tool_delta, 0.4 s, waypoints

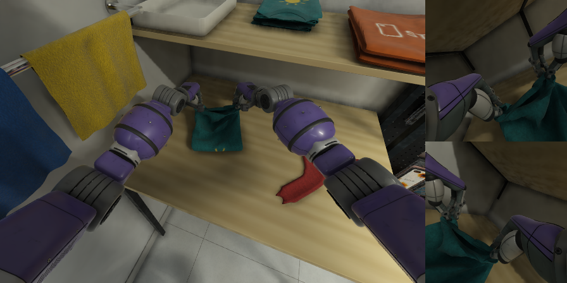R 92 452 570, -22 92 32, -23 -37 90, 1, tips 15 37 125, 21 52 126, 4 54 126, -12 47 121. L -56 451 567, 16 92 35, -16 37 -91, 0, tips 16 -39 124, 22 -53 126, 5 -53 125, -13 -47 121. Base. Head 0 50. Camera 1343, 0 77 64, 100 0 0

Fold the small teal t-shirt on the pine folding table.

R487502549500500499499t504533484i499480491m501490495r500500500 L491498550500501500500t504469485i496522490m500507497r500500500 B500500500 E500500
